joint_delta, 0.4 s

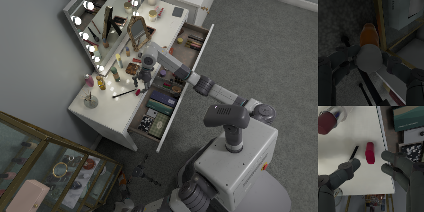R joints 101 -3 -27 57 -131 110 28, 767 50 819, 2 36 -93, -99 -14 -8, 33, tips 0 -26 145, 12 24 146, -12 24 146. L joints 49 52 -89 37 -144 -28 57, 468 565 157, 59 -14 -80, 81 4 59, 28, tips 0 22 145, 12 -23 146, -12 -23 146. Torso joints 16. Camera 346 321 1727, 26 -28 -92, -69 -72 2

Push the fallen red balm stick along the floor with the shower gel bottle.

R500500500501500501500501t500500500i500501500m500501500 L620531327549480498456485t500473487i500523491m500523491
